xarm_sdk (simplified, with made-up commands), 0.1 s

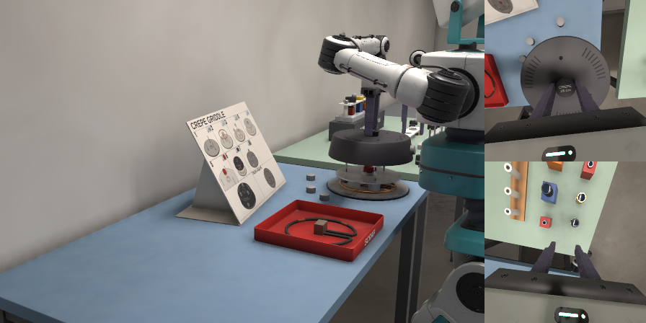R 353 -473 137, 0 0 -100, -98 -19 0, 50. L 366 -132 190, 0 1 -100, 18 -98 -1, 49. Base. Camera -293 1393 502, 59 -77 -25, -79 -61 0
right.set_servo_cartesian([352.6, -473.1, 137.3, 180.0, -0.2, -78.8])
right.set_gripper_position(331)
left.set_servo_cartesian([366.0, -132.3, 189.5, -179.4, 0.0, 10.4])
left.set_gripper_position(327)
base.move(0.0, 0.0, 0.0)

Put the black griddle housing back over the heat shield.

right.set_servo_cartesian([352.4, -472.3, 137.7, 180.0, -0.2, -78.8])
left.set_servo_cartesian([368.2, -132.5, 180.5, -179.9, 0.0, 10.4])
left.set_gripper_position(262)
